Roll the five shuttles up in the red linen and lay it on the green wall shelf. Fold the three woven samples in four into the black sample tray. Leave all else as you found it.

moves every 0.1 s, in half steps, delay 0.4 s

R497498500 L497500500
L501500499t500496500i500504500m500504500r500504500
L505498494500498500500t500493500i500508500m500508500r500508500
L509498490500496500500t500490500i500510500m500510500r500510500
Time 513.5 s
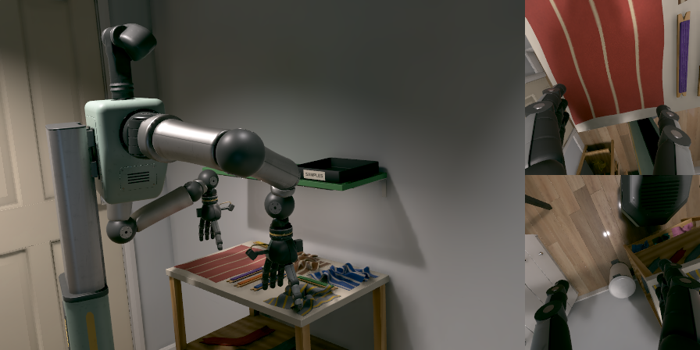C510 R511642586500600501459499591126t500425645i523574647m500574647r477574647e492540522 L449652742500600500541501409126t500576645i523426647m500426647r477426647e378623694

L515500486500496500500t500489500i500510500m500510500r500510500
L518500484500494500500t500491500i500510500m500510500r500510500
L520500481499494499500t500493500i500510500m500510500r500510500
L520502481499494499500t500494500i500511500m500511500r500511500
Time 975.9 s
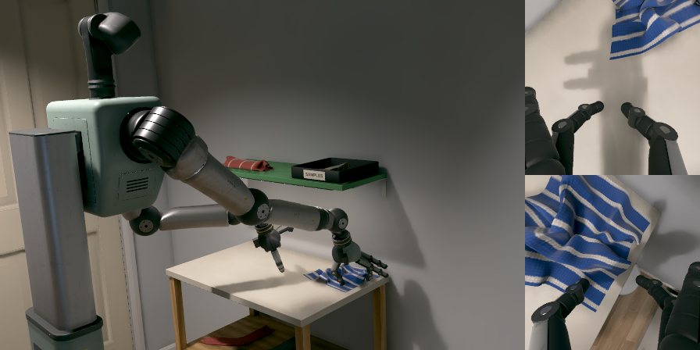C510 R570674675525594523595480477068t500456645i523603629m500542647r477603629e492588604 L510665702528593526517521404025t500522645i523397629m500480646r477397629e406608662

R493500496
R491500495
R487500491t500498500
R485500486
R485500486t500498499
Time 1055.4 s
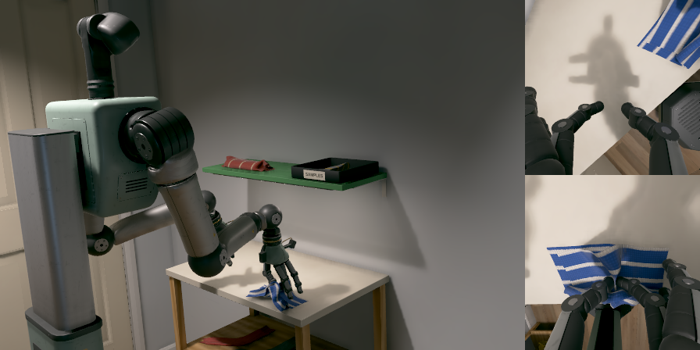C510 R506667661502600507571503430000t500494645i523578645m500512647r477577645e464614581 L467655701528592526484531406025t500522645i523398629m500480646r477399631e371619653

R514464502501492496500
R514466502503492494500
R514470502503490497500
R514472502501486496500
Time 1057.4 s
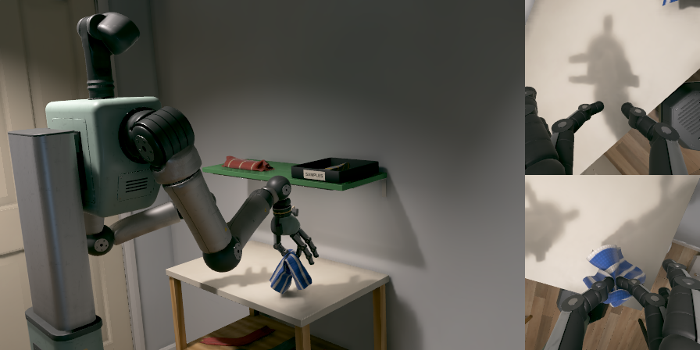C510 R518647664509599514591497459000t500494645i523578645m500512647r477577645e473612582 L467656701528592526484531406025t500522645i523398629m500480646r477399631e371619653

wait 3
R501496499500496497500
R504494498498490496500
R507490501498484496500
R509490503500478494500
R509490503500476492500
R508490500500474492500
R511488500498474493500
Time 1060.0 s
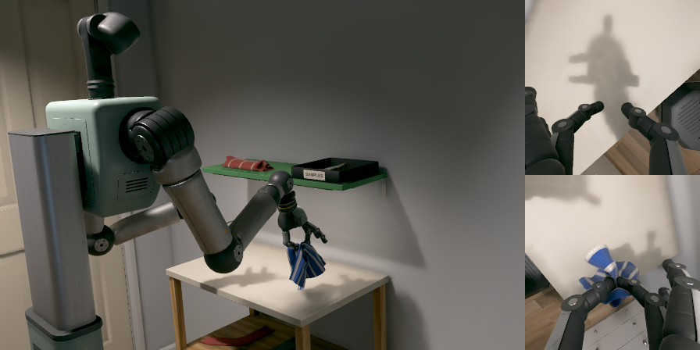C510 R527641667521596520587472540000t500495645i523578645m500512647r477577645e474612580 L467656701528592526484531406025t500522645i523398629m500480646r477399631e371619653

R501498499498482493500
R500498497498486493500
R500500497498490496500
hold
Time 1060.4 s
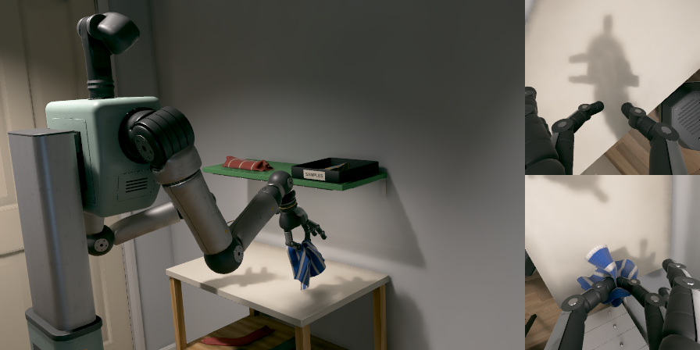C510 R528640667524595522575468557000t500495645i523578645m500512647r477577645e474612579 L467656701528592526484531406025t500522645i523398629m500480646r477399631e371619653

hold
L499498499
hold
hold
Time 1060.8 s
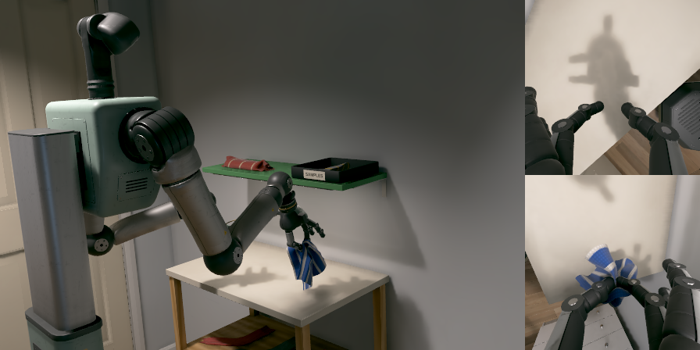C510 R529641667525594523568466565000t500495645i523578645m500512647r477577645e474612579 L467656701528592526484531406025t500522645i523398629m500480646r477399631e371619653

R500490494501500499500
R500484489503500497500
R502478483504500496500
R503472479505500494500
R503466476505500494500
R503466476505500494500
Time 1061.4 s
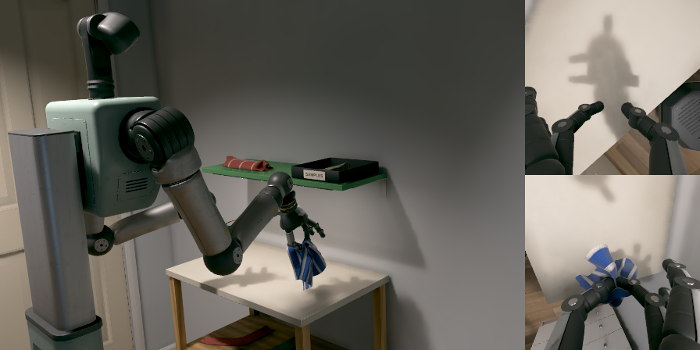C510 R529639667526594524568465564000t500495645i523578645m500512647r477577645e473613577 L467656701528592526484531406025t500522645i523398629m500480646r477399631e371619653

R505464474507500493500
R506464473507500493500
R506466473507500493500
R505466474507500493500
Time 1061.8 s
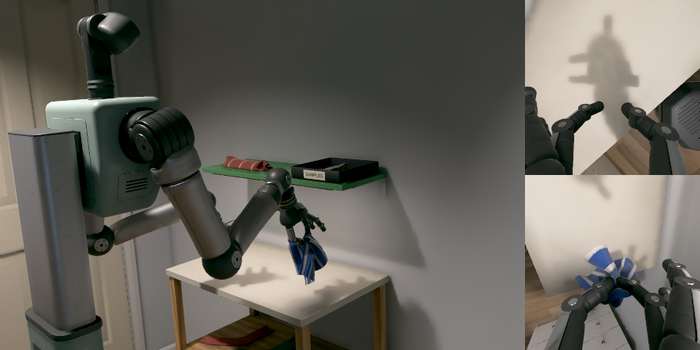C510 R530633662529592527567460563000t500495645i523578645m500512647r477577645e473614573 L467655701528592526484531406025t500522645i523398629m500480646r477399631e371619653

R505466474507500493500
R508466474507500493500
R508468477507500493500
R505476480505500494500
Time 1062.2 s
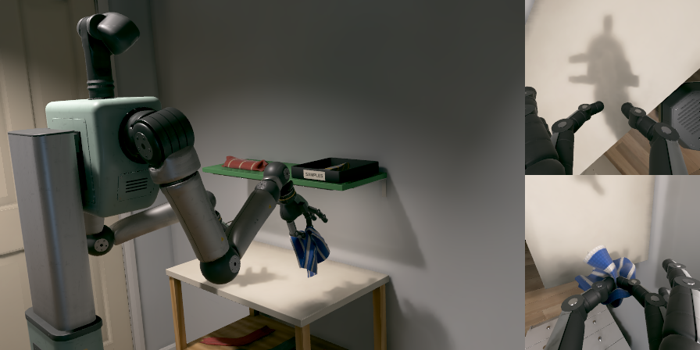C510 R531626657534588532564453561000t500495645i523578645m500512647r477577645e472615569 L467656701528592526484531406025t500522645i523398629m500480646r477399631e371619653

R502482486504500496500
R503486491503500497500
hold
R498498496501500499500
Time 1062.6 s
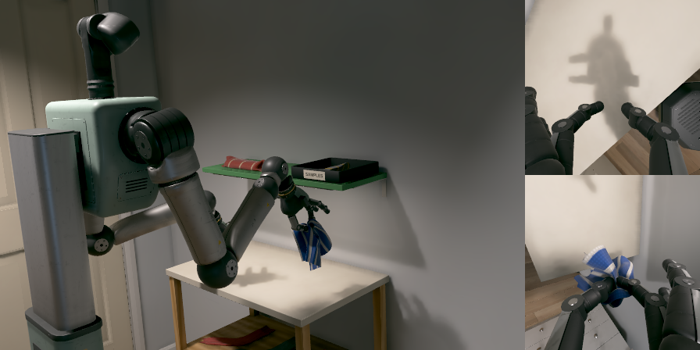C510 R533619652539584537561446558000t500495645i523578645m500512647r477577645e470616566 L467656701528592526484531406025t500522645i523398629m500480646r477399631e371619653

R497498497 L499498499
hold
hold
hold
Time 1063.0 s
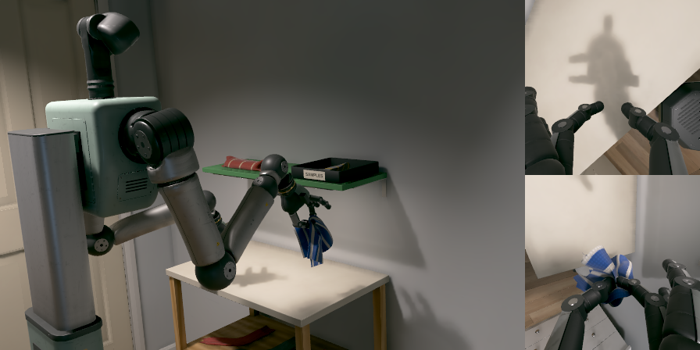C510 R534617651540583538560444557000t500495645i523578645m500512647r477577645e470617565 L467656701528592526484531406025t500522645i523398629m500480646r477399631e371619653

hold
hold
hold
hold
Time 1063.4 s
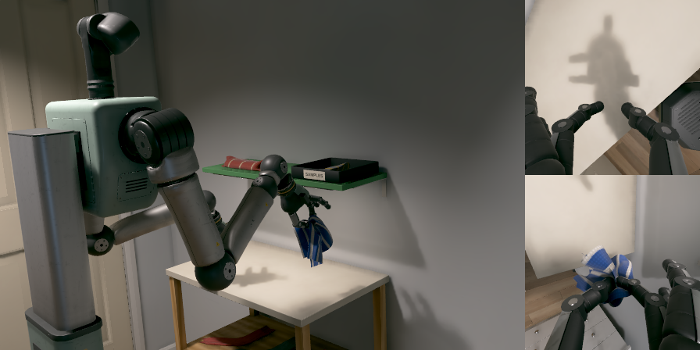C510 R534617651541583538560444557000t500495645i523578645m500512647r477577645e470617565 L467655701528592526484531406025t500522645i523398629m500480646r477399631e371619653

hold
R500504506
R502508513
R502512518
R502516524
R502520527
R502522527501500499500
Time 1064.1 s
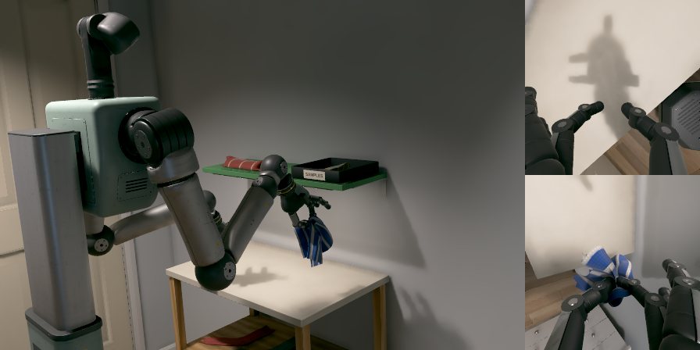C510 R534618652541583538560444557000t500495645i523578645m500512647r477577645e471617565 L467655701528592526484531406025t500522645i523398629m500480646r477399631e371619653

R502526527
R502526527
R502524527
R502526524
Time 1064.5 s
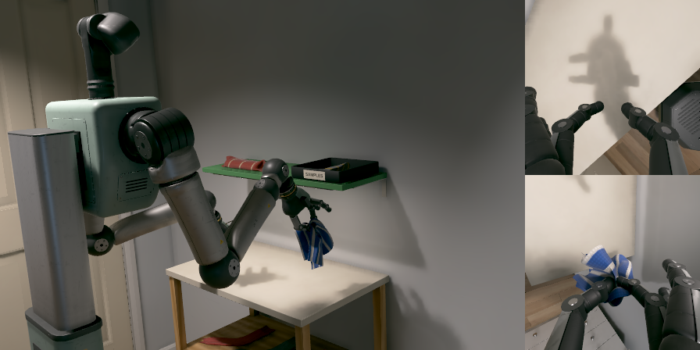C510 R535622657541583538560444557000t500495645i523578645m500512647r477577645e473616566 L467655701528592526484531406025t500522645i523398629m500480646r477399631e371619653

R501528525
R501528525
R501530525
R501530525
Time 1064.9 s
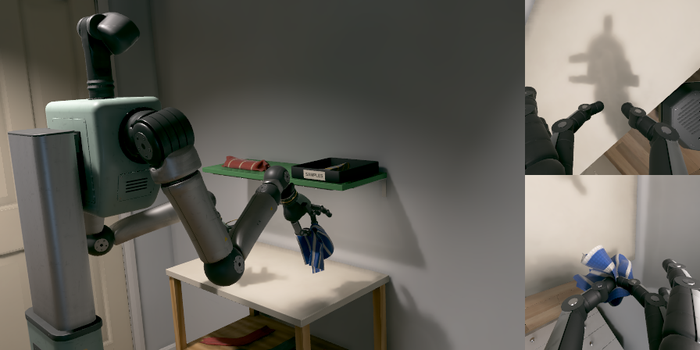C510 R536628663541583538560444557000t500495645i523578645m500512647r477577645e476615567 L467655701528592526484531406025t500522645i523398629m500480646r477399631e371619653

R499530524
R498530520
R495532512501498499500
R490532502503500497500
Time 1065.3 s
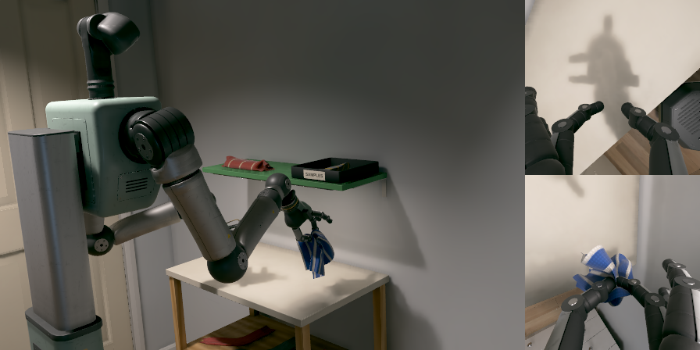C510 R537635669541583538560444557000t500495645i523578645m500512647r477577645e478613569 L467655701528592526484531406025t500522645i523398629m500480646r477399631e371619653

R484532491503500497500
R478532485504500498500
R477530481506500497500
R475528480505500494500
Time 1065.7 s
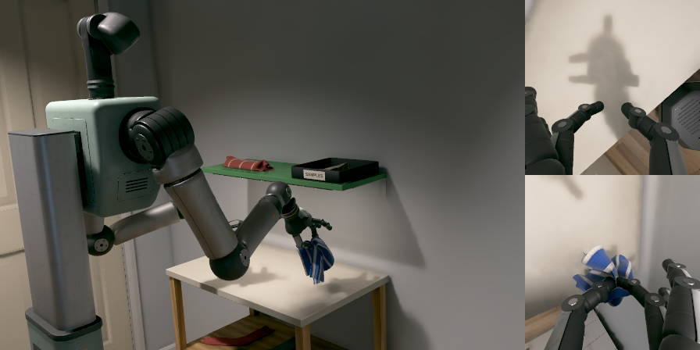C510 R536642673542582539559443557000t500495645i523578645m500512647r477577645e478613569 L467656701528592526484531406025t500522645i523398629m500480646r477399631e371619653

R475526477505500494500
R475524477505500494500e506500459
R474524475505498494500e508498459
R475522474505500494500
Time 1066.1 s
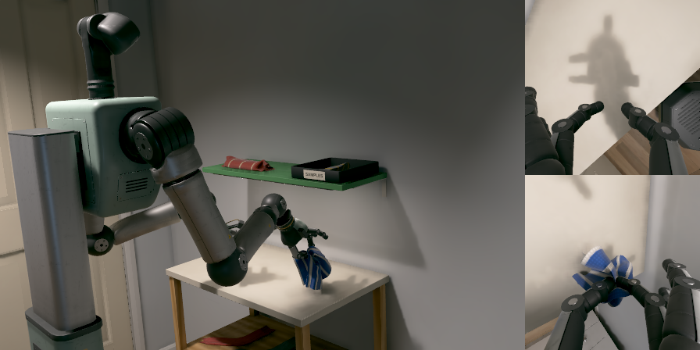C510 R532649670544580541558440555000t500495645i523578645m500512647r477577645e477615561 L467655701528592526484531406025t500522645i523398629m500480646r477399631e371619653

R474520473505500494500t500521488
R472518474507500493500
R472518474507500493500
R471518473507500493500
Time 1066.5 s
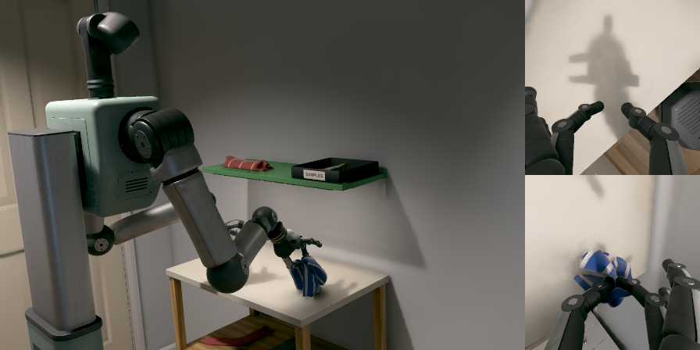C510 R527655665547576545555435552000t500495645i523578645m500512647r477577645e479615552 L467655701528592526484531406025t500522645i523398629m500480646r477399631e371619653

R472516474507500493500
R471516473507500493500
R471516473507500493500
R472516474507500493500
